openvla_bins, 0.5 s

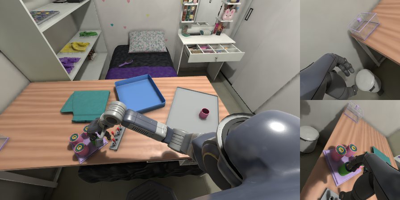R -241 183 581, 0 67 74, -99 -12 10, 61, tips 15 9 125, 24 85 126, 6 84 125, -10 40 66, -21 39 60. L -580 343 361, 0 66 75, 98 14 -13, 29, tips 14 -25 124, 24 -69 125, 6 -69 125, -10 -40 66, -21 -39 60. Base. Head -26 49. Camera 664, 0 -66 -75

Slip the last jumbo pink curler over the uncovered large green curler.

217 107 147 128 159 163 161 128 128 128 128 128 128 128 128 128 128 128 128 128 128 128 128 128 128 128 128 128 77 128 128 128 128 128 128 128 128 128 128 128 128 128 128 128 128 128 128 128 128
